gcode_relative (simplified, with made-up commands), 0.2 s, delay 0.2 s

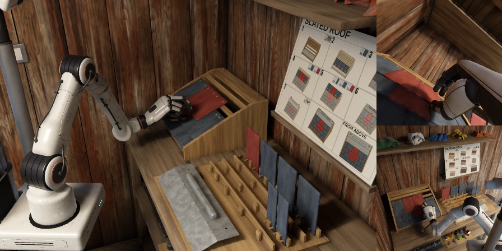R 473 581 138, 84 37 -40, 38 15 91, 22, tips 21 45 176, 33 89 178, 9 87 178, -14 57 88, -31 56 80. Base. Camera 647 -1070 928, -9 88 -46, 100 8 -4

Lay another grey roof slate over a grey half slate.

G91 G1 X24.3 Y-37.4 Z7.8 A0.3 B2.3 C1.3 S18.3
M100 (little) 1.4 -1.0 2.8
